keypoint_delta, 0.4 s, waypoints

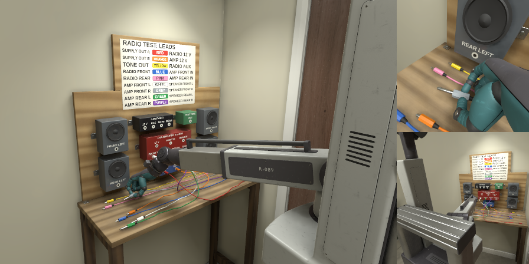R -263 532 993, -23 88 -41, -80 7 60, 0, tips 16 36 105, 20 57 103, 7 32 70, -8 29 64, -16 31 56. Base. Camera 1419, 1 24 97, 100 -2 0

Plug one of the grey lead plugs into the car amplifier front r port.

R562434492471501516478501523t504516489i502486491m500500500r500500498l501500501 B500500500
